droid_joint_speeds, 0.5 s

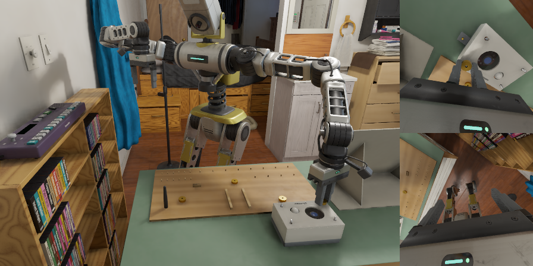R joints 110 41 -85 123 -68 96 -96, 320 -118 327, 0 0 -100, 0 -100 0, 110. L joints 49 90 -75 70 -81 66 45, 305 636 85, 0 0 -100, 92 -40 0, 23. Torso joints 421. Base. Camera 1013 748 569, -71 -58 -40, -63 78 0

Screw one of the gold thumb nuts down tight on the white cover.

[0.00, 0.00, 0.00, 0.00, 0.00, 0.00, 0.00, 0.00, -0.07, 0.01, 0.06, 0.01, 0.00, -0.02, -2.14, 0.81, 0.000, 0.000, 0.000, 0.000]
